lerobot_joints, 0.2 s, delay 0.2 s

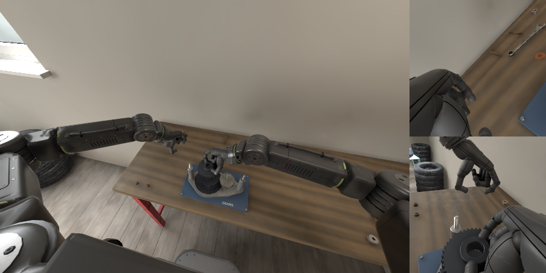R joints 70 32 -88 110 72 -41 44, 415 73 958, -37 37 -85, 71 70 0, 20, tips 13 17 91, 14 61 92, 5 38 52, -9 36 47, -18 35 43. L joints 72 69 -87 119 61 -45 42, 486 214 950, -5 -16 -99, -94 33 0, 24, tips 13 -13 91, 14 -65 91, 5 -36 62, -9 -34 55, -18 -33 50. Torso joints 756. Base. Camera 132 20 1427, 67 16 -72, 23 -97 0
{"right_j1.pos": 70.3, "right_j2.pos": 31.9, "right_j3.pos": -88.0, "right_j4.pos": 110.4, "right_j5.pos": 72.1, "right_j6.pos": -40.9, "right_j7.pos": 44.4, "right_grip.pos": 24, "right_thumb_x.pos": 13.1, "right_thumb_y.pos": 17.3, "right_thumb_z.pos": 91.5, "right_index_x.pos": 14.0, "right_index_y.pos": 61.4, "right_index_z.pos": 92.3, "right_middle_x.pos": 5.2, "right_middle_y.pos": 37.7, "right_middle_z.pos": 52.5, "right_ring_x.pos": -8.8, "right_ring_y.pos": 35.8, "right_ring_z.pos": 46.7, "right_little_x.pos": -18.4, "right_little_y.pos": 35.4, "right_little_z.pos": 42.6, "left_j1.pos": 72.4, "left_j2.pos": 69.2, "left_j3.pos": -87.5, "left_j4.pos": 118.7, "left_j5.pos": 61.3, "left_j6.pos": -45.4, "left_j7.pos": 42.2, "left_grip.pos": 30, "left_thumb_x.pos": 13.4, "left_thumb_y.pos": -13.4, "left_thumb_z.pos": 90.7, "left_index_x.pos": 13.7, "left_index_y.pos": -64.7, "left_index_z.pos": 91.4, "left_middle_x.pos": 5.3, "left_middle_y.pos": -36.1, "left_middle_z.pos": 62.1, "left_ring_x.pos": -8.5, "left_ring_y.pos": -33.8, "left_ring_z.pos": 54.9, "left_little_x.pos": -18.2, "left_little_y.pos": -32.8, "left_little_z.pos": 50.0, "t1.pos": 755.7, "forward.pos": 0.0, "left.pos": 0.0, "turn_left.pos": 0.0}

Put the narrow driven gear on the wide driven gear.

{"right_j1.pos": 70.3, "right_j2.pos": 32.0, "right_j3.pos": -88.0, "right_j4.pos": 110.5, "right_j5.pos": 72.0, "right_j6.pos": -40.9, "right_j7.pos": 44.4, "right_grip.pos": 6, "right_thumb_x.pos": 15.9, "right_thumb_y.pos": 40.5, "right_thumb_z.pos": 79.6, "right_index_x.pos": 18.1, "right_index_y.pos": 38.2, "right_index_z.pos": 78.9, "right_middle_x.pos": 5.2, "right_middle_y.pos": 37.1, "right_middle_z.pos": 53.1, "right_ring_x.pos": -8.5, "right_ring_y.pos": 35.5, "right_ring_z.pos": 46.9, "right_little_x.pos": -17.9, "right_little_y.pos": 34.9, "right_little_z.pos": 43.0, "left_j1.pos": 65.3, "left_j2.pos": 63.3, "left_j3.pos": -91.1, "left_j4.pos": 115.3, "left_j5.pos": 34.4, "left_j6.pos": -53.2, "left_j7.pos": 65.9, "left_grip.pos": 30, "left_thumb_x.pos": 14.1, "left_thumb_y.pos": -12.8, "left_thumb_z.pos": 91.2, "left_index_x.pos": 13.7, "left_index_y.pos": -65.0, "left_index_z.pos": 91.9, "left_middle_x.pos": 5.3, "left_middle_y.pos": -36.2, "left_middle_z.pos": 62.0, "left_ring_x.pos": -8.7, "left_ring_y.pos": -33.3, "left_ring_z.pos": 54.5, "left_little_x.pos": -17.7, "left_little_y.pos": -32.8, "left_little_z.pos": 49.7, "t1.pos": 756.8, "forward.pos": -0.1, "left.pos": 0.1, "turn_left.pos": 0.0}
